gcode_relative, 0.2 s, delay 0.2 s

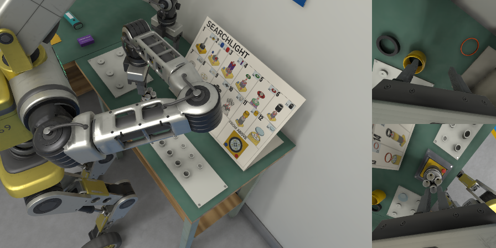R 311 -32 151, 0 0 -100, -62 -78 0, 17. L 505 176 74, 0 0 -100, 39 -92 0, 76. Base. Camera 89 -610 860, 32 46 -83, 87 -49 6

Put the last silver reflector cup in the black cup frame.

T1 G91 G1 X-0.8 Y0.0 Z-5.2 A0.0 B0.0 C0.0 S13.9
